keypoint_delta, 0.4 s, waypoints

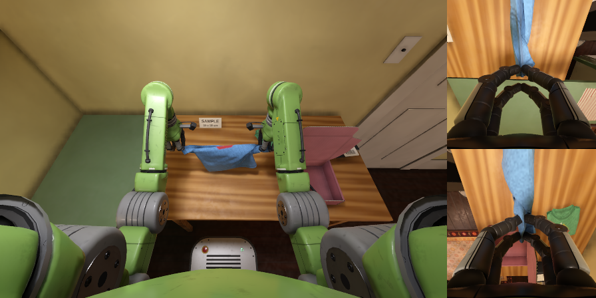R 170 570 379, 0 100 0, 0 0 100, 0, tips 17 -4 147, 18 10 146, -18 7 148, -18 -7 148. L -185 570 380, 0 100 0, 0 0 -100, 0, tips 19 7 148, 18 -9 147, -18 -5 147, -18 4 147. Base. Head 0 57. Camera 806, 0 84 54, 100 0 0

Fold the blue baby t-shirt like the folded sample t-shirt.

R500500500500500500500500500t501529480i500461473m500456467r500544467 L500500500t499469479i500543469m500539470r500461470 B500500500 E500500
